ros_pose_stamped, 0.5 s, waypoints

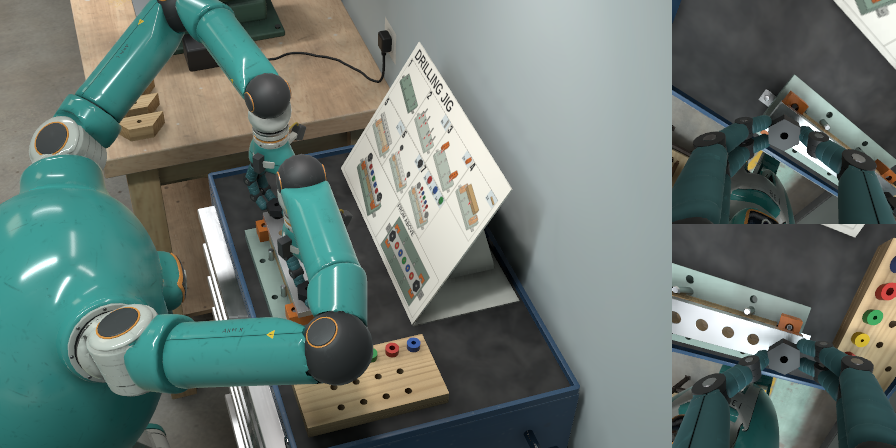R 365 -135 91, 0 1 -100, 25 -97 0, 27, tips 0 -23 145, 12 22 147, -12 22 146. L 384 75 90, 0 0 -100, 49 -87 0, 27, tips 0 23 145, 12 -22 146, -12 -21 146. Base. Camera 9 -1226 1313, 25 68 -69, 93 -36 -2
right_pose: {position: {x: 0.3649, y: -0.1346, z: 0.0905}, orientation: {x: -0.992, y: -0.127, z: -0.003, w: 0.002}}
right_gripper: {position: 0.0273}
right_thumb: {thumb_x: 0.0000, thumb_y: -0.0226, thumb_z: 0.1453}
right_index: {index_x: 0.0115, index_y: 0.0218, index_z: 0.1466}
right_middle: {middle_x: -0.0115, middle_y: 0.0218, middle_z: 0.1464}
left_pose: {position: {x: 0.3843, y: 0.0748, z: 0.0904}, orientation: {x: 0.967, y: 0.256, z: 0.001, w: 0.002}}
left_gripper: {position: 0.0272}
left_thumb: {thumb_x: 0.0000, thumb_y: 0.0228, thumb_z: 0.1455}
left_index: {index_x: 0.0115, index_y: -0.0216, index_z: 0.1459}
left_middle: {middle_x: -0.0115, middle_y: -0.0214, middle_z: 0.1457}
base: {forward: 0.0000, left: 0.0000, turn_left: 0.000}

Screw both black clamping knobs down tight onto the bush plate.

right_pose: {position: {x: 0.3641, y: -0.1345, z: 0.0906}, orientation: {x: -0.921, y: 0.388, z: 0.000, w: 0.005}}
right_gripper: {position: 0.0122}
right_thumb: {thumb_x: 0.0000, thumb_y: -0.0068, thumb_z: 0.1393}
right_index: {index_x: 0.0115, index_y: 0.0099, index_z: 0.1433}
right_middle: {middle_x: -0.0115, middle_y: 0.0091, middle_z: 0.1424}
left_pose: {position: {x: 0.3833, y: 0.0760, z: 0.0882}, orientation: {x: 0.967, y: -0.253, z: 0.002, w: -0.002}}
left_gripper: {position: 0.0122}
left_thumb: {thumb_x: 0.0000, thumb_y: 0.0074, thumb_z: 0.1403}
left_index: {index_x: 0.0115, index_y: -0.0108, index_z: 0.1428}
left_middle: {middle_x: -0.0115, middle_y: -0.0113, middle_z: 0.1426}
base: {forward: -0.0001, left: 0.0002, turn_left: 0.000}
